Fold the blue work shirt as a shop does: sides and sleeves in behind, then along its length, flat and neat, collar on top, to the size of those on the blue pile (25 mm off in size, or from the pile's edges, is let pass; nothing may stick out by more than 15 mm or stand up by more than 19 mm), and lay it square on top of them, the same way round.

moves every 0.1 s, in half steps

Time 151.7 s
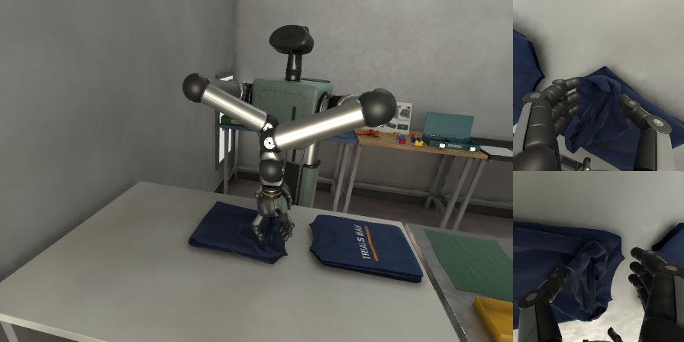C523 R527634480515599499599485499098t500442645i523558647m500558647r477557647e453530498 L524633431510600500405510471055t500537645i523464647m500464647r477464647e582526429

R468496496499480502500t500488500i500511500m500511500r500511500 L493496504499464502500
R468496498501480502500t500487500i500511500m500511500r500510500 L493494504499464502500
R468498498501480502500t500487499i500511499r500510499 L493496506499464502500
R468498496499480502500t500492500m500507500r500507500 L493496506497464503500
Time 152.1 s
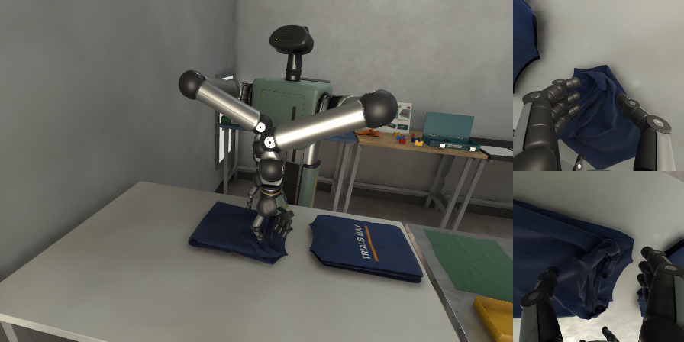C523 R520634479514599501598486514125t500427645i523572647m500570647r477571646e449528500 L523633431508600502416507446055t500537645i523464647m500464647r477464647e583526428

R470498496499480502500t500496500i500504500r500505500 L493496504497466503500
R468498498499480502500r500502500 L493496504499466504500
R470498498500480500500 L495498505499464502500
R470498498501480502500 L493498506499464502500
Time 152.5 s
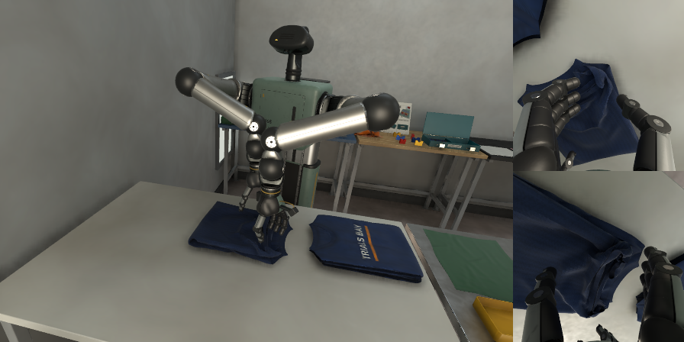C523 R513634478513599503595487529126t500425645i523574647m500574647r477574646e446526503 L522632432505600502434505425055t500537645i523464647m500464647r477464647e584528428

R470498498499480502500 L491496506497464503500
R470496496499480502500e492484508 L493496506497464503500
R470496498501480502500e494484508 L493498506499466502500
R470498498501480502500 L493498506499464502500
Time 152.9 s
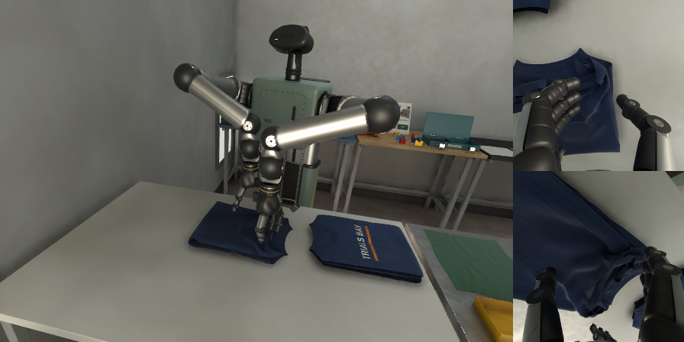C523 R506633477510599504589489544126t500425645i523574647m500574647r477574646e444523505 L520632432502600501456502410055t500537645i523464647m500464647r477464647e585529427

R472500497499482502500 L493498504499464502500
R472498497499480502500 L493498504499464502500
R472498497499480502500 L493498506497466503500
R474498497499480502500 L492498508496466501500e486498502
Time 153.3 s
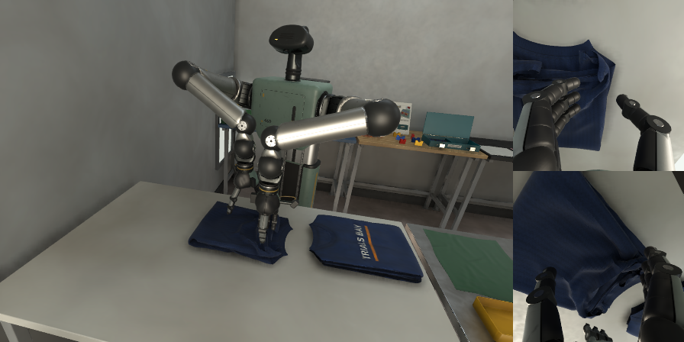C523 R500633476508600504582491557126t500425645i523574647m500574647r477574646e442521506 L518632433501600500482500402055t500537645i523464647m500464647r477464647e586531427

R472498497501480502500 L490498509495464497500e474488503
R472500497501480502500 L489498507495466495500e466482505
R472500497498480501500 L491500505493466496500e468488505
R472498497498480501500 L491500506493464496500e470496504
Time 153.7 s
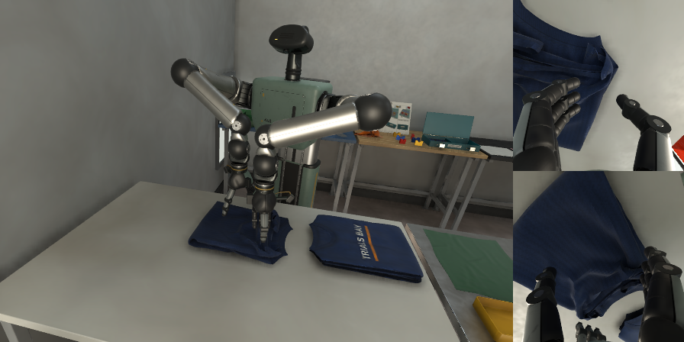C523 R494633475506600505572492569126t500425645i523574647m500574647r477574646e441519508 L516632434504600495509495401055t500537645i523464647m500464647r477464647e580528428

R475498499499480502500 L492500508495464495500e468496505
R477498498498480501500 L489500507495466497500e465488508
R476500496497482497500 L491502506495466497500e469492507
R472504497496482495500 L491502506495464495500e467498507
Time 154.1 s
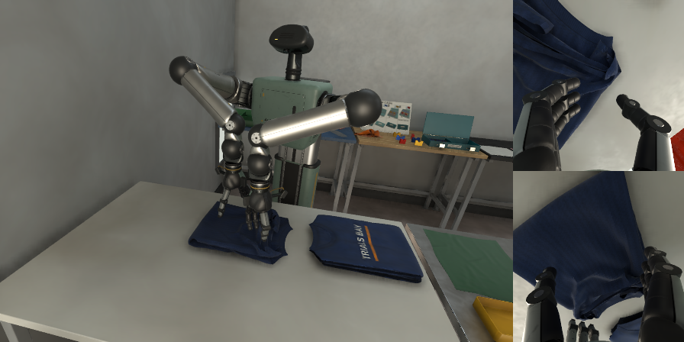C523 R489634474506600504561493579126t500425645i523574647m500574647r477574646e439518510 L514633435508599493535491407055t500537645i523464647m500464647r477464647e573526429

R472506497495482495500 L489502507495464495500e461492511
R474506497495480495500 L488502508493466496500e460486513
R477508498495480495500 L489502507493466496500e463498510
R479510498496482495500 L491504506495466497500e471508506
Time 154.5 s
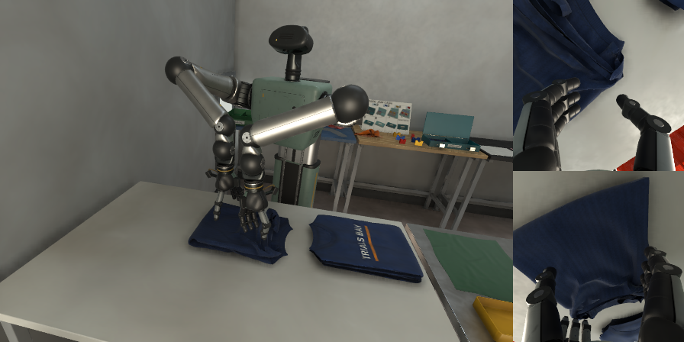C523 R483636473510600502549494587126t500425645i523574647m500574647r477574646e434518514 L512634436514599491558485420055t500537645i523464647m500464647r477464647e566525432

R476514496496482495500 L491504506495464497500e467502509
R476514496495480495500 L491504506495464495500e461492515
R479514498495480495500e478518512 L490504509495466495500e464498514
R478514496495482495500e475530513 L488504509493466498500
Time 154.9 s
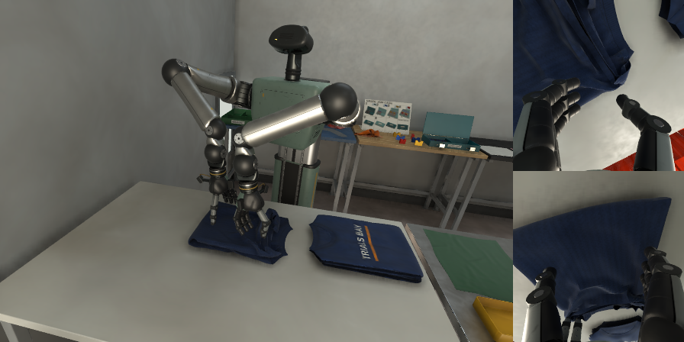C523 R478639472513599500535496594126t500425645i523574647m500574647r477574646e430521516 L510635437519598491577480439055t500537645i523464647m500464647r477464647e559524434

R478516496495482495500e477528513 L489506507495464497500
R480516495496482495500 L491506506495466495500e468510511
R485512498496486495500 L491506506495466495500e463500516
R487508499497488497500e484520511 L489504507495466495500e469502515
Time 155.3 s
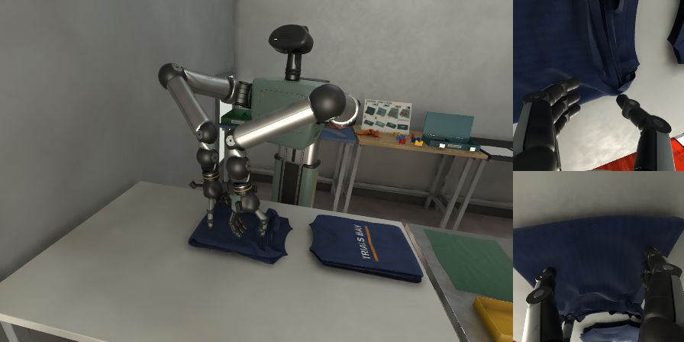C523 R473642471517599499523497597126t500425645i523574647m500574647r477574646e426525519 L507637438524597493589475462055t500537645i523464647m500464647r477464647e553526436

R490506501498492499500e486524508 L489504507493464496500e472510512
R496504499498496499500e489520505 L491506506493466498500e474508511
R500500500 L495502505498480499500
L501500502
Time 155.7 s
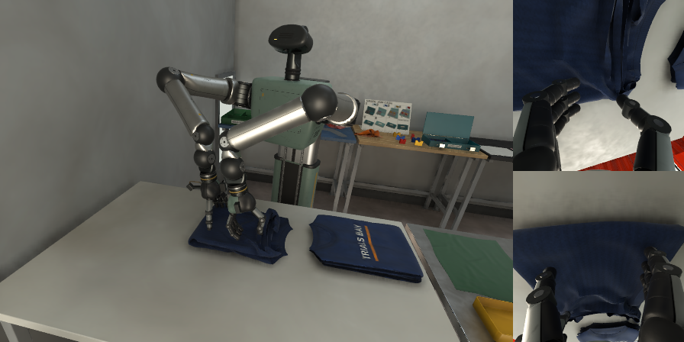C523 R472643471517598498520498598126t500425645i523574647m500574647r477574646e424528521 L506638439527596495594472481055t500537645i523464647m500464647r477464647e548526439

R502498501
hold
hold
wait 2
R502500501 L504498501
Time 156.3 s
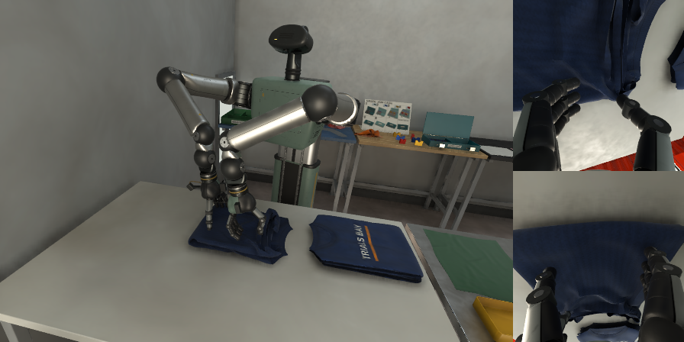C523 R472643471517598498520498598126t500425645i523574647m500574647r477574646e424528521 L506638439527596495594472481055t500537645i523464647m500464647r477464647e548527439

hold
hold
hold
R502500501 L501502502
R502502501 L501506502
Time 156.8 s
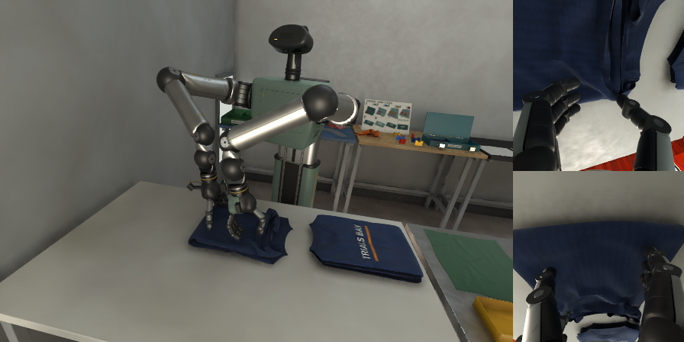C523 R472644471517598498520498598126t500425645i523574647m500574647r477574646e424528521 L506638439527596495594472481055t500537645i523464647m500464647r477464647e548527438

R502508499 L502512501
R502512499 L502518501
R502514501 L502522501
R501514502 L500520500
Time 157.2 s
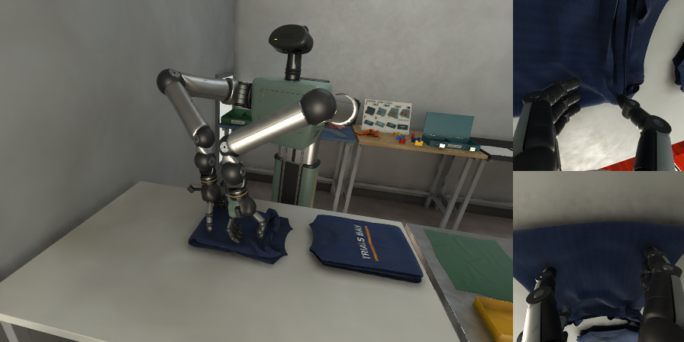C523 R472646470517598498520498598126t500425645i523574647m500574647r477574646e424530520 L506642439527596495594472481055t500537645i523464647m500464647r477464647e547529438

R501512502 L501518502
R502512501 L502518501
R502510501 L502514501
L501508502
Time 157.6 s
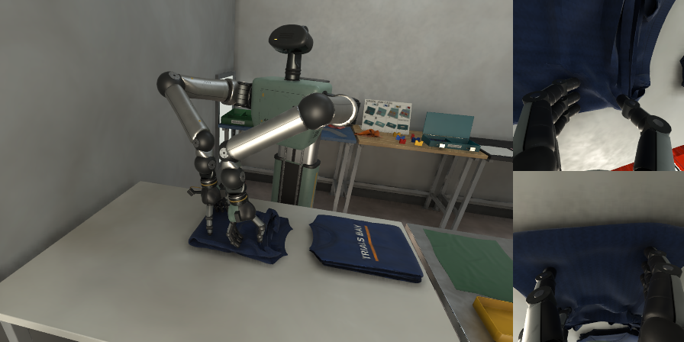C523 R472649470517598498520498598126t500425645i523574647m500574647r477574646e424532519 L506646439527596495594472481055t500537645i523464647m500464647r477464647e546532438

R501500502
L502500501
hold
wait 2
R502500501 L504500501
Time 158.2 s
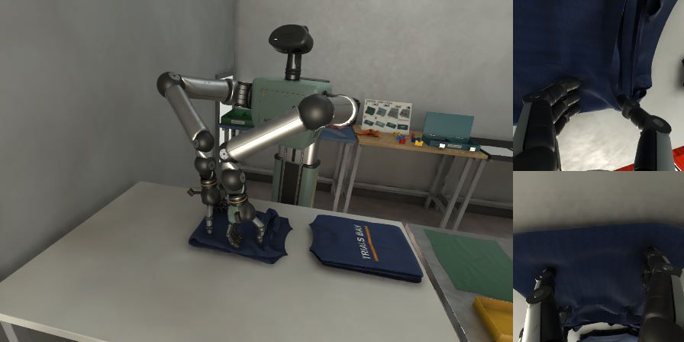C523 R472649470517598498520498598126t500425645i523574647m500574647r477574646e424532519 L506646439527596495594472481055t500537645i523464647m500464647r477464647e546533438

R502502501 L506500500
R502504501 L512500497
L515500496
L520500497
